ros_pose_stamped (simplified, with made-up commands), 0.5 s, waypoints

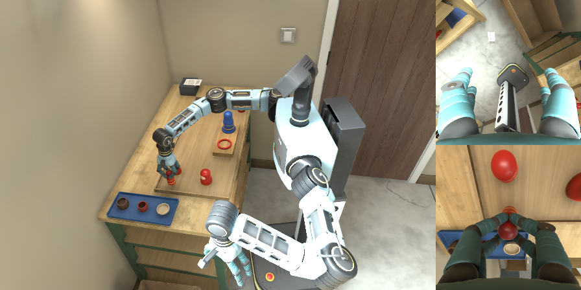R 597 -124 102, 6 2 -100, -95 29 -5, 0, tips 19 -8 129, 19 9 129, -19 12 130, -19 -12 131. L 363 432 310, 0 0 -100, 67 -74 0, 112, tips 19 66 131, 19 -66 131, -19 -66 131, -19 66 131. Base. Camera 357 830 1139, 0 -73 -68, -100 7 -7
right_pose: {position: {x: 0.5972, y: -0.1240, z: 0.1017}, orientation: {x: -0.594, y: 0.804, z: -0.007, w: 0.030}}
right_gripper: {position: 0.0002}
right_thumb: {thumb_x: 0.0194, thumb_y: -0.0076, thumb_z: 0.1291}
right_index: {index_x: 0.0186, index_y: 0.0088, index_z: 0.1289}
right_middle: {middle_x: -0.0186, middle_y: 0.0116, middle_z: 0.1295}
right_ring: {ring_x: -0.0186, ring_y: -0.0116, ring_z: 0.1306}
left_pose: {position: {x: 0.3633, y: 0.4322, z: 0.3096}, orientation: {x: -0.933, y: -0.360, z: 0.001, w: 0.001}}
left_gripper: {position: 0.1117}
left_thumb: {thumb_x: 0.0185, thumb_y: 0.0661, thumb_z: 0.1310}
left_index: {index_x: 0.0186, index_y: -0.0661, index_z: 0.1310}
left_middle: {middle_x: -0.0186, middle_y: -0.0661, middle_z: 0.1310}
left_ring: {ring_x: -0.0186, ring_y: 0.0661, ring_z: 0.1310}
base: {forward: 0.0000, left: 0.0000, turn_left: 0.000}

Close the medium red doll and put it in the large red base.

right_pose: {position: {x: 0.5611, y: -0.2011, z: 0.1791}, orientation: {x: -0.597, y: 0.802, z: -0.009, w: 0.025}}
right_gripper: {position: 0.0000}
right_thumb: {thumb_x: 0.0188, thumb_y: -0.0035, thumb_z: 0.1275}
right_index: {index_x: 0.0186, index_y: 0.0007, index_z: 0.1254}
right_middle: {middle_x: -0.0186, middle_y: 0.0022, middle_z: 0.1257}
right_ring: {ring_x: -0.0186, ring_y: 0.0012, ring_z: 0.1251}
left_pose: {position: {x: 0.3628, y: 0.4319, z: 0.3099}, orientation: {x: -0.933, y: -0.360, z: 0.001, w: 0.001}}
base: {forward: -0.0001, left: 0.0000, turn_left: 0.000}
